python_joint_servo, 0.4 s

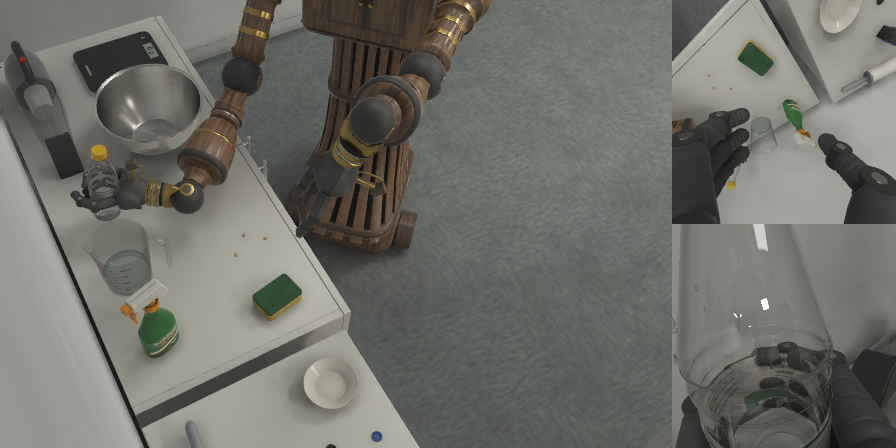R joints 39 3 46 85 75 9, 711 -494 128, 24 -97 10, -97 -24 -2, 0, tips 0 -30 142, 23 -17 122, 0 -17 121, -23 -17 121. L joints 80 -10 43 18 -101 -159, 791 43 354, 29 -38 -88, 96 14 26, 73, tips 0 46 145, 23 -44 147, 0 -45 146, -23 -45 146. Torso joints 716. Camera 1575 247 1473, -57 -11 -82, -26 96 6
right.servo_j([0.673, 0.052, 0.802, 1.476, 1.306, 0.152])
right.gripper.move(0.000)
right.move_thumb(0.000, -0.030, 0.142)
right.move_index(0.023, -0.017, 0.122)
right.move_middle(0.000, -0.017, 0.121)
right.move_ring(-0.023, -0.017, 0.121)
left.servo_j([1.397, -0.170, 0.753, 0.306, -1.768, -2.777])
left.gripper.move(0.073)
left.move_thumb(0.000, 0.046, 0.145)
left.move_index(0.023, -0.044, 0.147)
left.move_middle(0.000, -0.045, 0.146)
left.move_ring(-0.023, -0.045, 0.146)
torso.move(0.716)

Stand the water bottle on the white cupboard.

right.servo_j([0.750, 0.075, 0.598, 1.550, 1.316, 0.228])
right.move_thumb(0.000, -0.026, 0.142)
right.move_index(0.023, -0.023, 0.115)
right.move_middle(0.000, -0.023, 0.115)
right.move_ring(-0.023, -0.023, 0.115)
left.servo_j([1.397, -0.170, 0.756, 0.306, -1.770, -2.777])
